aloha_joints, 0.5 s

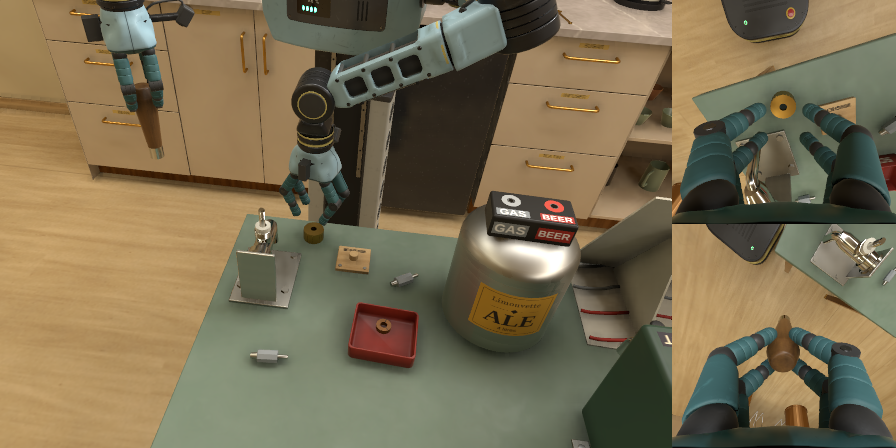R joints 94 48 -77 100 -84 105 -165, 475 -205 1107, 0 0 -100, 79 62 0, 11, tips 19 -14 130, 19 13 130, -19 12 130, -19 -13 130. L joints 100 20 -120 106 -89 62 164, 397 42 894, 0 0 -100, 17 99 0, 37, tips 19 27 131, 19 -26 131, -19 -27 131, -19 26 131. Torso joints 738. Camera 1074 232 1464, -74 -16 -65, -25 97 4
[1.738, 0.350, -2.089, 1.856, -1.547, 1.088, 2.862, 0.33, 0.019, 0.027, 0.131, 0.019, -0.026, 0.131, -0.019, -0.027, 0.131, -0.019, 0.026, 0.131, 1.645, 0.841, -1.347, 1.748, -1.471, 1.830, -2.884, 0.10, 0.019, -0.014, 0.130, 0.019, 0.013, 0.130, -0.019, 0.012, 0.130, -0.019, -0.013, 0.130, 0.738]

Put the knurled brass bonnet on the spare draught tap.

[1.729, 0.347, -2.094, 1.853, -1.556, 1.082, 2.855, 0.33, 0.019, 0.027, 0.131, 0.019, -0.026, 0.131, -0.019, -0.026, 0.131, -0.019, 0.027, 0.131, 1.646, 0.841, -1.347, 1.749, -1.470, 1.831, -2.883, 0.00, 0.018, -0.007, 0.126, 0.023, -0.001, 0.123, -0.015, 0.001, 0.125, -0.015, 0.000, 0.124, 0.738]
